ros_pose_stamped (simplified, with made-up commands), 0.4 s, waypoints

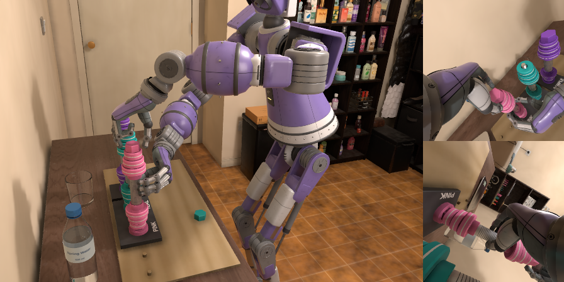R 570 302 158, 88 44 -15, -45 89 0, 26, tips 15 26 125, 21 66 126, 4 67 125, -13 67 121. L 578 304 290, 0 0 -100, -95 32 0, 30, tips 15 -16 125, 15 -78 126, 6 -44 70, -10 -41 63. Base. Camera 666 1133 677, -30 -85 -42, -95 32 3
right_pose: {position: {x: 0.5702, y: 0.3020, z: 0.1585}, orientation: {x: -0.174, y: 0.738, z: 0.150, w: 0.635}}
right_gripper: {position: 0.0256}
right_thumb: {thumb_x: 0.0154, thumb_y: 0.0259, thumb_z: 0.1248}
right_index: {index_x: 0.0207, index_y: 0.0661, index_z: 0.1257}
right_middle: {middle_x: 0.0041, middle_y: 0.0670, middle_z: 0.1253}
right_ring: {ring_x: -0.0129, ring_y: 0.0668, ring_z: 0.1215}
left_pose: {position: {x: 0.5780, y: 0.3043, z: 0.2896}, orientation: {x: 0.584, y: -0.812, z: -0.002, w: 0.001}}
left_gripper: {position: 0.0300}
left_thumb: {thumb_x: 0.0150, thumb_y: -0.0160, thumb_z: 0.1246}
left_index: {index_x: 0.0149, index_y: -0.0776, index_z: 0.1259}
left_middle: {middle_x: 0.0061, middle_y: -0.0444, middle_z: 0.0698}
left_ring: {ring_x: -0.0098, ring_y: -0.0408, ring_z: 0.0627}
base: {forward: 0.0000, left: 0.0000, turn_left: 0.000}

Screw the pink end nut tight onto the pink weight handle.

right_pose: {position: {x: 0.5702, y: 0.3021, z: 0.1581}, orientation: {x: -0.174, y: 0.739, z: 0.149, w: 0.633}}
right_gripper: {position: 0.0223}
right_thumb: {thumb_x: 0.0154, thumb_y: 0.0283, thumb_z: 0.1244}
right_index: {index_x: 0.0206, index_y: 0.0646, index_z: 0.1254}
right_middle: {middle_x: 0.0041, middle_y: 0.0665, middle_z: 0.1251}
right_ring: {ring_x: -0.0128, ring_y: 0.0665, ring_z: 0.1214}
left_pose: {position: {x: 0.5781, y: 0.3045, z: 0.2885}, orientation: {x: 0.851, y: -0.526, z: -0.001, w: 0.003}}
left_gripper: {position: 0.0298}
left_thumb: {thumb_x: 0.0152, thumb_y: -0.0157, thumb_z: 0.1246}
left_index: {index_x: 0.0149, index_y: -0.0778, index_z: 0.1259}
left_middle: {middle_x: 0.0066, middle_y: -0.0433, middle_z: 0.0731}
left_ring: {ring_x: -0.0098, ring_y: -0.0404, ring_z: 0.0664}
